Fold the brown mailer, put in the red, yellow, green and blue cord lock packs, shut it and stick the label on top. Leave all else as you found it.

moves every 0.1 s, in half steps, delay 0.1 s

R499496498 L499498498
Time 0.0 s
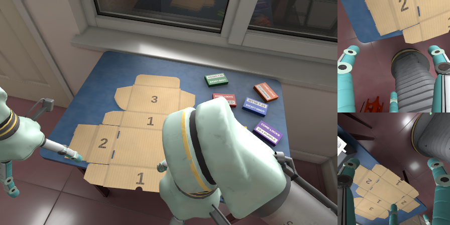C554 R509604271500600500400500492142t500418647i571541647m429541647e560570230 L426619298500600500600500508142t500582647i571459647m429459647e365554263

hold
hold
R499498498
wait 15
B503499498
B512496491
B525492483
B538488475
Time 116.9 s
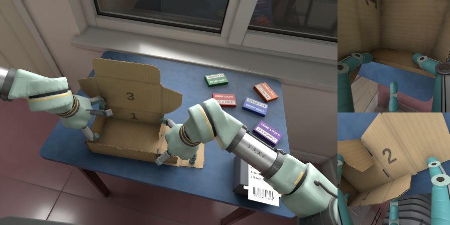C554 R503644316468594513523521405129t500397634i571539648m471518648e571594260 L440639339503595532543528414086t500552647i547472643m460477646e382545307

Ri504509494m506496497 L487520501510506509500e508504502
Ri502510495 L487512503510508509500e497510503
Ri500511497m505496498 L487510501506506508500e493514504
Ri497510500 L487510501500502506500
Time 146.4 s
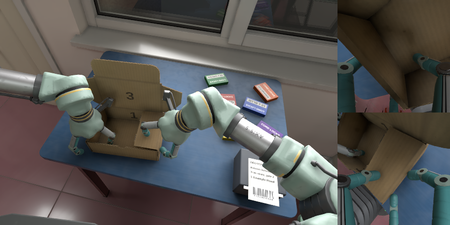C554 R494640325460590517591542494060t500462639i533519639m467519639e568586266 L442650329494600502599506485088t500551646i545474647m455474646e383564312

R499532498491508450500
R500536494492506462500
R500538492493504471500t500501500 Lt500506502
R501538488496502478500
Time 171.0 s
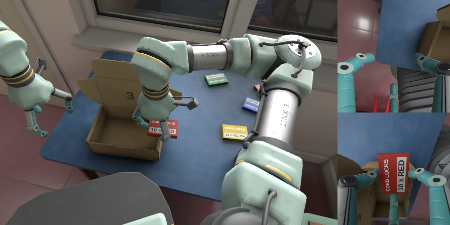C554 R491626328501600500441500419056t500463646i533519646m472517646e563571332 L419622331499600499587501550088t500552647i545474647m455474646e367547287

R353534522501504502500
R397572522
R443600518i488488496m505496499
R480610513
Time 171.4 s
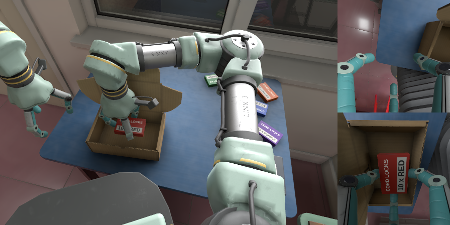C554 R468635332500600500439500420056t500463646i533519646m472517646e537576340 L418622331499600499587501550088t500552647i545474647m455474646e367546287

R497598510
R503574505
R502554501
R502530499
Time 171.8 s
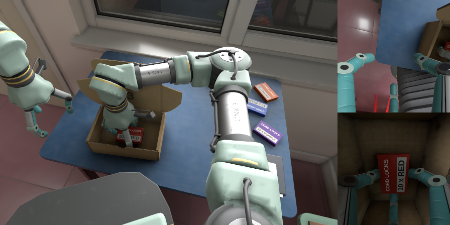C554 R467648334500600500439500420056t500463646i533519646m471516646e537584340 L419621331499600499587501550088t500552647i545474647m455474646e367546287

R501514498m504497498
hold
hold
Rt500508498i491491497m503498499 Lt500496500i497502500m504502500
R501498498500500500500t500503499i497497499m501499500 Lt500488500i490506500m511506500
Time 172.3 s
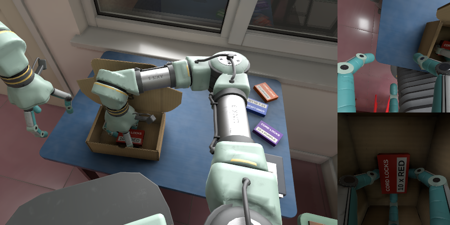C554 R467651334500600500439500420056t500463646i533519646m471517646e537587340 L419621331499600499587501550087t500551647i544474647m456474646e367547287

Rt500499500i501500500m499500500 Lt500488500i490506500
Rt500498500i502501500m498501500 Lt500488500i490506500m510506500
Rt500497500i503501500m497502500 Lt500488500i490506500m510506500
Rt500496500i503502500m496502500 Lt500487500i489506500m510506500
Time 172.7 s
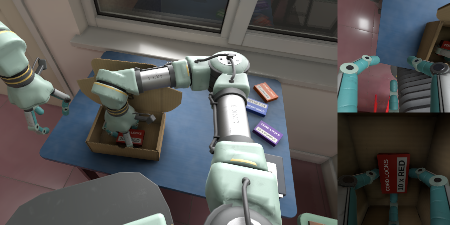C554 R467651334500600500439500420061t500460646i535520646m469518646e537587340 L418622331499600499587501550058t500536647i533481647m468481646e367547287

Rt500488500i511506500m488507500 Lt500487500i489506500m510506500
Rt500491500i512507500 Lt500494500i491506500m509505500
Ri512507500 Lt500495500i495503500m504503500
Ri508505500m496503500 Li499501500m500501500
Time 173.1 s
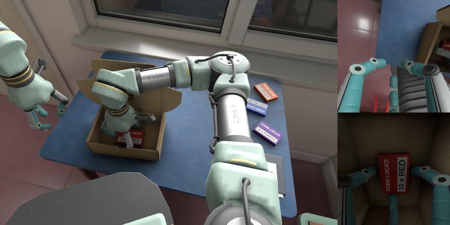C554 R467651334500600500439500420082t500451646i544525646m459523646e537587340 L419621331499600499587501550035t500525647i522487647m478487647e367547287

R501494498 Lt500494498i495503498m504503498
R501476496m499501501 Lt500499500i498501500m502501500
R500446494i499500500 Lt500501500
R499402489i497499500
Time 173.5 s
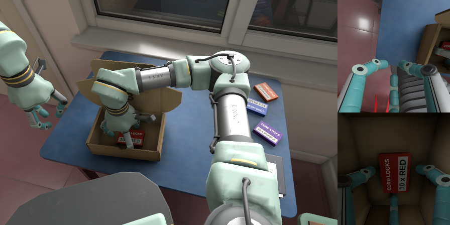C554 R467648333500600500439500420089t500450646i550529646m457525647e537585340 L419622331499600499587501550028t500522647i519489647m480489646e367547287

R506370485i495497500
R543372479i495497500
R591396471
R637436467
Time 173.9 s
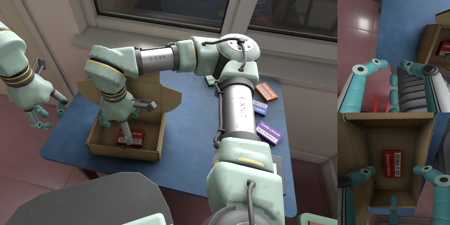C554 R472630331500600500439500421085t500450646i544526646m457525647e542573339 L418621331499600499587501550029t500523647i519489647m480489646e367546287

R666468468
R680490470498498499500
R682500477
R681510489
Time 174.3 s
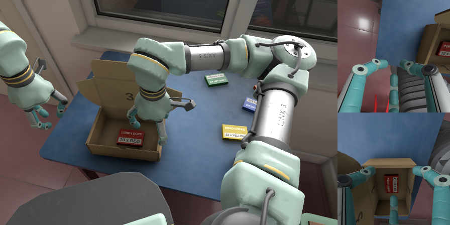C554 R496626327499600500440500420084t500450646i544526646m457525647e562571332 L419621331499600499587501550029t500523647i519489647m480489646e367547287

R679518505
R676526525501498498500
R674532539
R669536548
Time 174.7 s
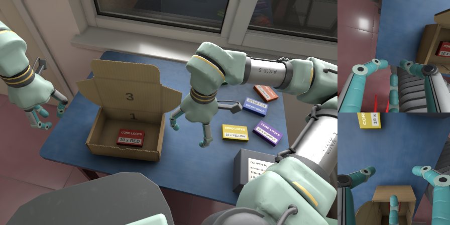C554 R524629328499600500440499420084t500450646i544525646m457525647e590574312 L419621331499600499587501550029t500523647i519489647m480489646e367547287

R665540549
R644548543
R617554536
R575556522
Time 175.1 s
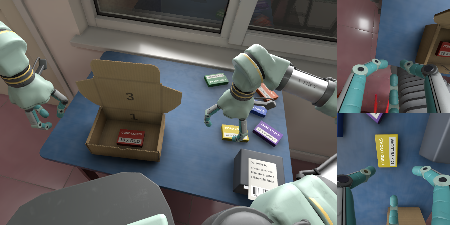C554 R550636336499600499441499420084t500450646i544525646m457525647e604577293 L419621331499600499587501550029t500523647i519489647m480489646e367547287

R541550511
R516532502
R504516499
hold
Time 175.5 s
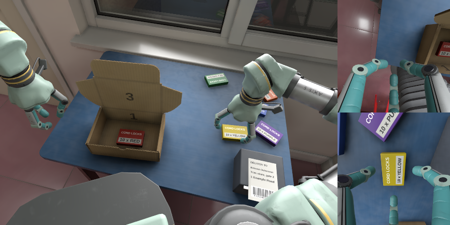C554 R557644338500600500441500419084t500450646i544525646m457525647e606579288 L419622331499600499587501550029t500523647i519489647m480489646e367547287

hold
hold
R497510497500498500500
R497526497500496500500
R497536497
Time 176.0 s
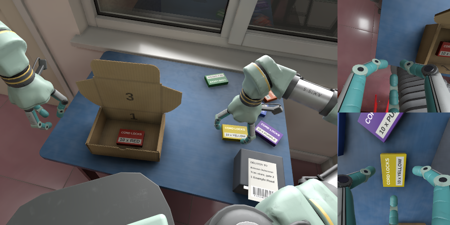C554 R557645338500600500441500419084t500450646i544525646m457525647e606579288 L419621331499600499587501550029t500523647i519489647m480489646e367547287

R499536498
R499524498
R499512498
hold
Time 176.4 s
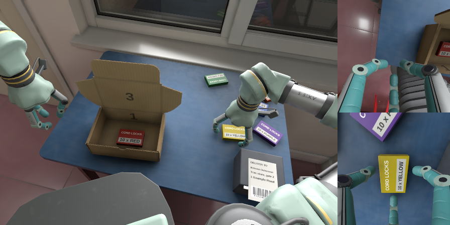C554 R557651338500600500442500418084t500450646i544525646m457525647e606580289 L419621331499600499587501550029t500523647i519489647m480489646e367547287

hold
hold
Rt500508500i493496500m507496500
Rt500512500i490494500m510494500
Rt500512500i490494500m510494500
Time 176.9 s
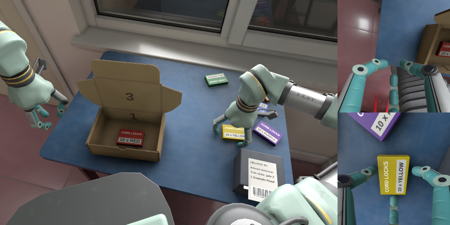C554 R557651338500600500442500418077t500454646i541524646m460524647e606580289 L419621331499600499587501550029t500523647i519489647m480489646e367547287

Rt500512500i490494500m510494500
Rt500511500i490494500m510494500
Rt500503499i496497499m504497499
Rt500506498i490493497m509494497
Rt500510496i486490495m514492494
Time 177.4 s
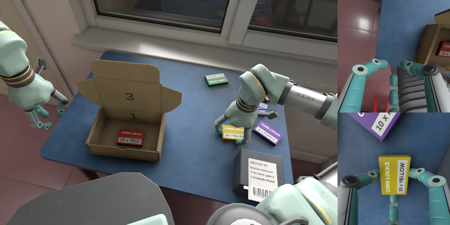C554 R557651338500600500442500418060t500463648i534520647m467519648e606580289 L419621331499600499587501550029t500523647i519489647m480489646e367547287

Rm513493495
Ri487491496
Rm510494497
hold
hold
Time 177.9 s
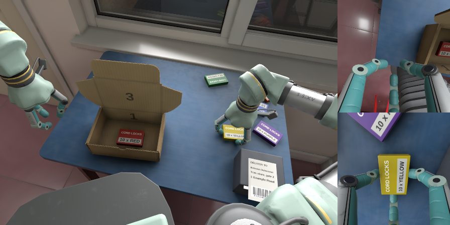C554 R557651338500600500442500418057t500463646i533520646m470517646e606580289 L419621331499600499587501550029t500523647i519489647m480489646e367547287

R499474498502500501500
R497450497
R479416492
R455400484i488490496
R411404470e474476551 Le503502503
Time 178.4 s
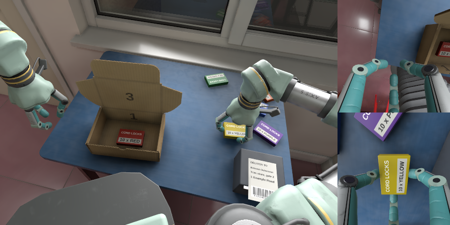C554 R557646338500600500442500418057t500463646i533520646m470517646e606580288 L419621331499600499587501550029t500523647i519489647m480489646e367547287

R375424458
R348442448
R339454446
R334460449
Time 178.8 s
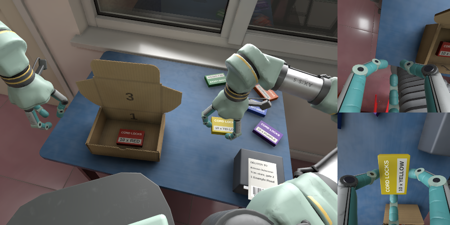C554 R537632332500600501442501418057t500463646i533519646m470517646e598575303 L419621331499600499587501550029t500523647i519489647m480489646e367547287

R332466456500502500500
R330472470e354476634
R326480486t500511497i488489496m509495498
R323486502
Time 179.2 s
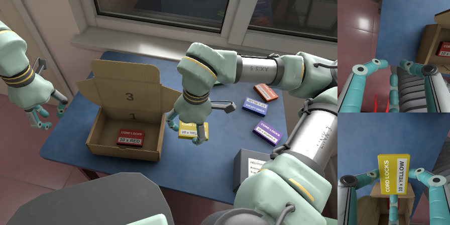C554 R514627326501600501442501419057t500463646i533519646m470517646e583572319 L419621331499600499587501550029t500523647i519489647m480489646e367547287

R322492514499502502500
R324500521
R332510523
R368544522
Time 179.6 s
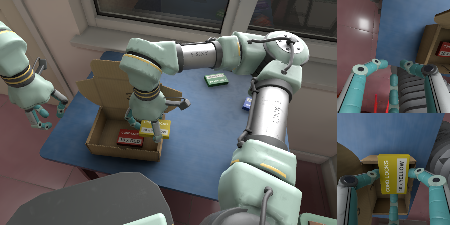C554 R486626328501600500441501419057t500463646i533519646m470518646e555570335 L419622331499600499587501550029t500523647i519489647m480489646e367546287

R411580521500502500500
R458598518
R486596515
R498574508501500502500
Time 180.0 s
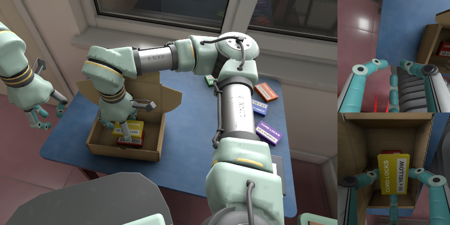C554 R468636331501600500440501420057t500463646i533519646m470518646e537576340 L418622331499600499587501550029t500523647i519489647m480489646e367546287

R501554502
R500530500
R501514498i488489496m507495498
hold
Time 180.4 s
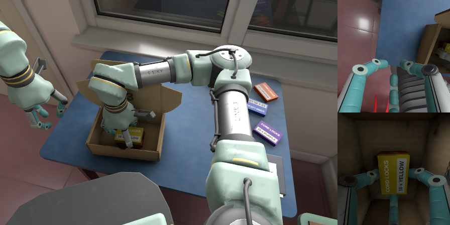C554 R467646333500600500440500420057t500463646i533519646m470518646e537584340 L419621331499600499587501550029t500523647i519489647m480489646e367546287

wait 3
Rt500508498i491491497m505496499
Rt500503499i497497499m502499499
Rt500499500i501500500m499500500
Rt500498500i502501500m498501500
Rt500497500i503501500m497502500
Rt500496500i503502500m496502500
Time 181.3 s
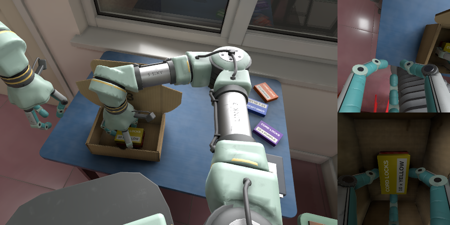C554 R467647333500600500440500420062t500460646i535520646m468518646e537584340 L418622331499600499587501550029t500523647i519489647m480489646e367547287

Rt500489500i509506500m489507500
Rt500491500i507505500m490506500
Ri505503500
hold
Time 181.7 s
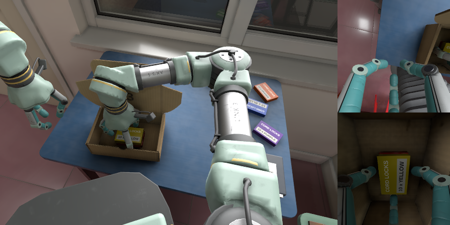C554 R467647333500600501440500420081t500451646i542525646m459524646e537584340 L419621331499600499587501550029t500523647i519489647m480489646e367546287

R501494498
R501474496
R500448492
R504408486
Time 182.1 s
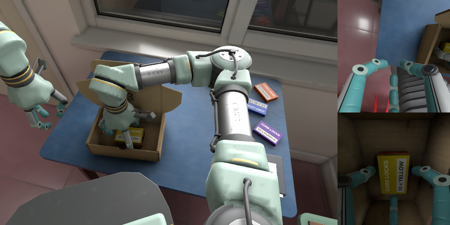C554 R467646333500600501440500420083t500450646i543525646m457525646e537584340 L419622331499600499587501550029t500523647i519489647m480489646e367546287

R515380481
R558388478500496500500
R606418475500492500500
R650458474500488500500
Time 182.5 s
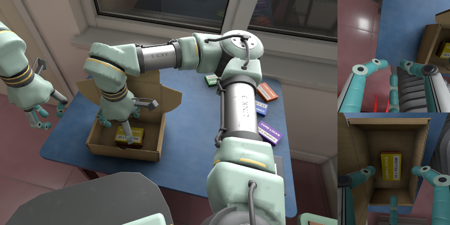C554 R471629330500600501441501419084t500450646i543525646m457525646e539574340 L418621331499600499587501550029t500523647i519489647m480489646e367546287

R671482474500486500500
R677494474499486498500
R678498478499486498500
R674500493499486498500
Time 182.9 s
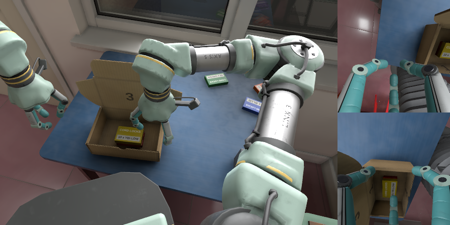C554 R498626326500600501447501415084t500450646i543525646m457525646e564571331 L419621331499600499587501550029t500523647i519489647m480489646e367547287

R667504518500484500500
R642508564500484500500
R614514606501484498500
R586518640501484498500
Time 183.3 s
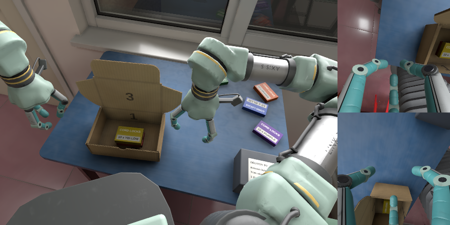C554 R524627331499600501454500411084t500450646i543525646m457525646e590572312 L419621331499600500587501550029t500523647i519489647m480489646e367547287

R567520657501486498500e486494515
R558520667501486498500e470494533
R556520669502486499500e453494550
R553520670502486499500e440498560
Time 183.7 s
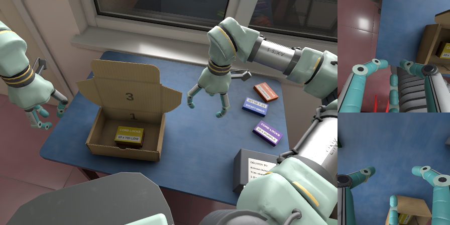C554 R535630356499600499462499408084t500450646i543525646m457525646e591572310 L419622331499600499587501550029t500523647i519489647m480489646e367547287

R552522667502486499500
R549520663502486499500
R545520655502486499500
R540528635504488499500
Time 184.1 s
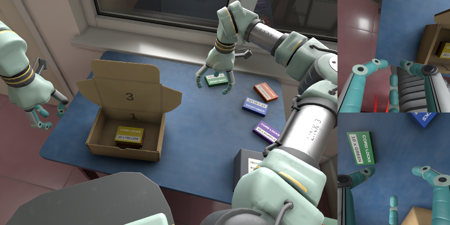C554 R544634382499600499469499405084t500450646i543525646m457525646e582572320 L419621331499600499587501550029t500523647i519489647m480489646e367546287

R531540614504490499500
R521548576
R509548544
R499534518502498499500
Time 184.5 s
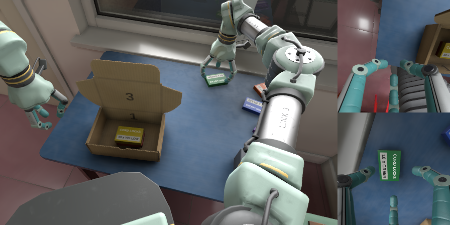C554 R550642400499600500473500404084t500450646i543525646m457525646e566576331 L419622331499600499587501550029t500523647i519489647m480489646e367546287

R496518505
hold
hold
hold
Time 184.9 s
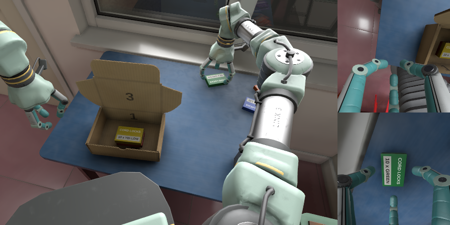C554 R550644401500600500474500403084t500450646i543525646m457525646e564578332 L419621331499600499587501550029t500523647i519489647m480489646e367546287

hold
R498512499500502500500
R498526499501506498500
R498538499
R499536498
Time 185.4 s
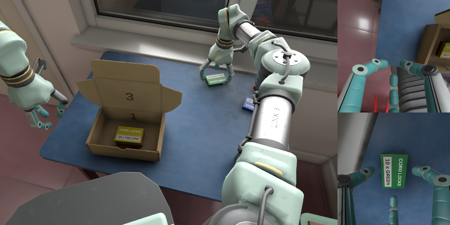C554 R550647402500600500473500404084t500450646i543525646m457525646e564579332 L419621331499600499587501550029t500523647i519489647m480489646e367546287

R499524496
R499510496500500500500
hold
hold
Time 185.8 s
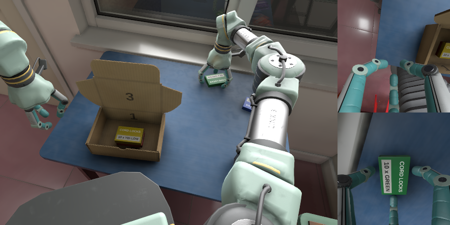C554 R550651402500600501472501404084t500450646i543525646m457525646e563582332 L419621331499600499587501550029t500523647i519489647m480489646e367546287

hold
Rt500509500i493496500m507496500
Rt500512500i489494500m510494500
Rt500512500m510494500
Rt500512500i490494500m510494500
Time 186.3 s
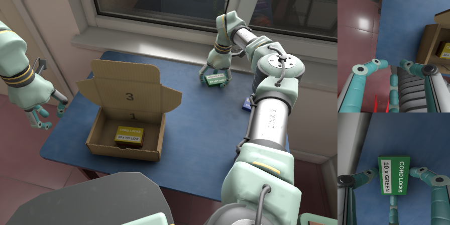C554 R550652402500600500472500404067t500459646i536521646m464521646e563582332 L419621331499600499587501550029t500523647i519489647m480489646e367546287

Rt500505500i497498500m510494500
Rt500503499i495496499m504498499
Rt500507498i489493497m508495497
Rt500511497i484490495m511494496
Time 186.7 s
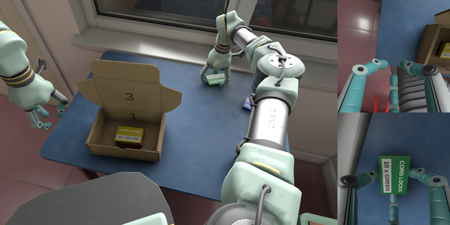C554 R550651402500600500472500404059t500462647i534520647m469518646e563582332 L419621331499600499587501550029t500523647i519489647m480489646e367546287

Rt500511497
Ri486491496
Ri487490496
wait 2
R499474498
R498450493
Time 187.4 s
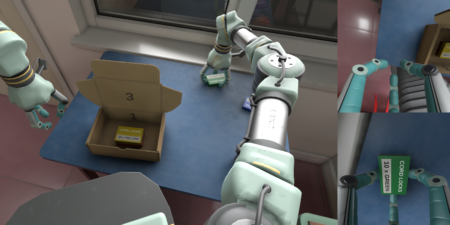C554 R550652402500600500472500404058t500463646i533520647m469518646e563582332 L419621331499600499587501550029t500523647i519489647m480489646e367546287

R492418477500502500500
R485402455500504500500
R475414423499506502500
R466438395498508501500i487489495m510495497
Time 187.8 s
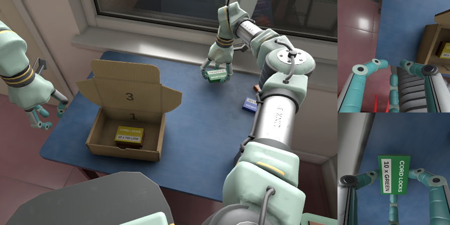C554 R549642399500600500471500404058t500463646i533520647m469518646e566576330 L419622331499600499587501550029t500523647i519489647m480489646e367546287

R460462373498510499500
R452472356498510499500
R449474343500512500500
R446474334499512502500
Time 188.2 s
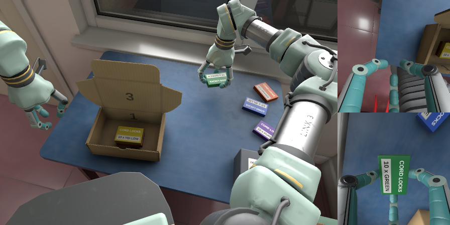C554 R544634382500600500466500406057t500463646i533519646m470518646e580572321 L419621331499600499587501550029t500523647i519489647m480489646e367546287

R446474332499512502500
R444476331498512501500i488489496
R444476333498512499500
R441476335498512499500
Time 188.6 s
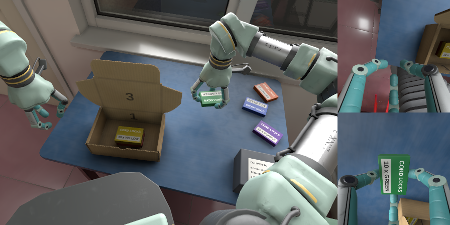C554 R535630356500600501460501408057t500463646i533519646m470518646e590572311 L419621331499600499587501550029t500523647i519489647m480489646e367546287

R428476346498514499500
R401478367498514501500e459490543
R373484403498514501500e415484583
R348488448498514501500
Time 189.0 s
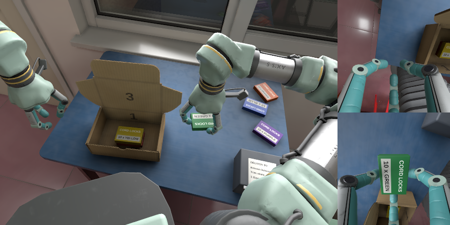C554 R525627331500600501453501411057t500463646i533519646m470518646e591572310 L419621331499600499587501550029t500523647i519489647m480489646e367546287

R332494485498514499500
R326496507498514501500
R324498516498512501500
R325498519499512502500
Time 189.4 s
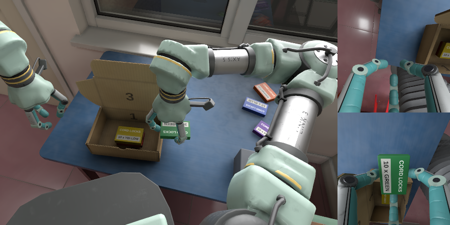C554 R500626326501600500447500415057t500463646i533519646m470518646e570570328 L419622331499600499587501550029t500523647i519489647m480489646e367547287

R338510518500510500500
R366538520502510501500
R405564520i487489496m508496498
R447580519
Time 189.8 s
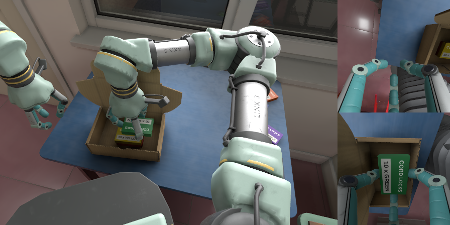C554 R472629330501600500441500419057t500463646i533519646m470518646e539573340 L418621331499600499587501550029t500523647i519489647m480489646e367546287

R479576515
R496562507
R502542501
R501522498
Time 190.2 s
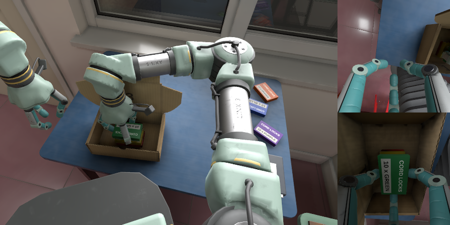C554 R467640332500600500440500420057t500463646i533519646m470518646e536579340 L419621331499600499587501550029t500523647i519489647m480489646e367547287

R501508498
hold
hold
Rt500509498i490491497m506497499
Rt500503499i496496499m502499499
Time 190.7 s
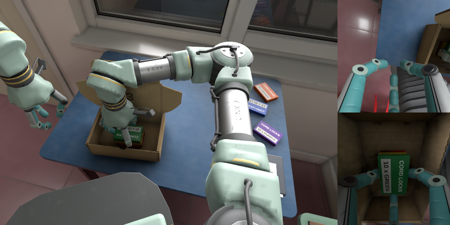C554 R467643332500600500440500420059t500462646i534519646m469518646e537581340 L418621331499600499587501550029t500523647i519489647m480489646e367547287

Rt500499500i501500500m499500500
Rt500498500i502501500m498501500
Rt500497500i502501500m497502500
Rt500496500i503502500m496502500
Rt500489500i510506500m490506500
Rt500491500i508505500m490505500
Ri505503500
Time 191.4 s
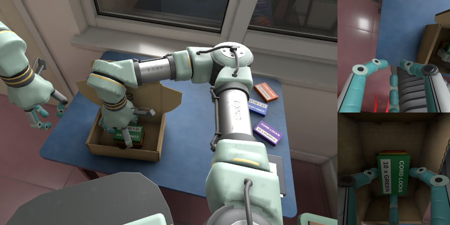C554 R467643332500600500440500420070t500456646i538522647m464521646e537581340 L419622331499600499587501550029t500523647i519489647m480489646e367547287

Rm496502500
R501494498
R499476496
R502450492
